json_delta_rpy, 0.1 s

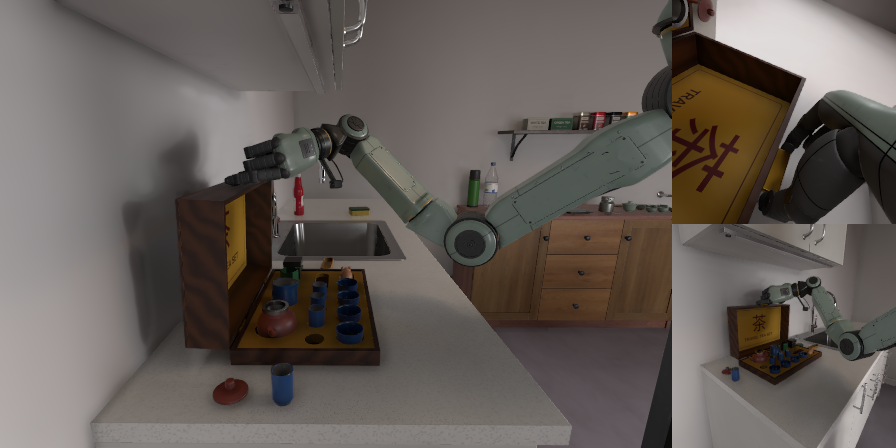R 834 -87 288, 96 3 -27, -3 100 0, 34, tips 21 19 149, 20 89 150, 8 54 76, -13 51 67. Base. Camera 627 582 354, 3 -97 -23, -100 -3 0

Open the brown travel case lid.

{"arm": {"position": {"x": 4.8, "y": 0.6, "z": -0.8}, "grip": 0.16}}
